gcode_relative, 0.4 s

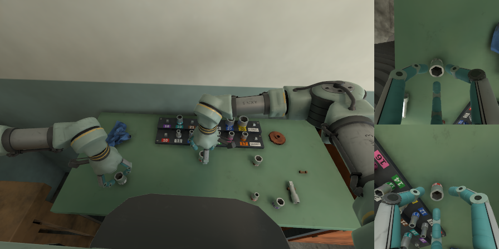R 445 -39 62, 0 0 -100, -55 83 0, 55, tips 0 -36 146, 31 18 146, -31 17 147. L 333 273 62, -1 0 -100, 71 71 -1, 40, tips 0 29 146, 24 -14 146, -24 -14 146. Base. Camera 102 7 645, 63 4 -77, 6 -100 0

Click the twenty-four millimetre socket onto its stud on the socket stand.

T1 G91 G1 X0.4 Y-0.3 Z-13.7 A0.0 B0.0 C0.0 S19.1
T1 M100 (thumb) 0.0 8.8 -3.0
T1 M100 (index) -11.1 -6.3 -4.9
T1 M100 (middle) 11.4 -6.5 -4.9
T2 G91 G1 X1.0 Y-1.1 Z-14.6 A0.0 B-0.7 C0.5 S49.7
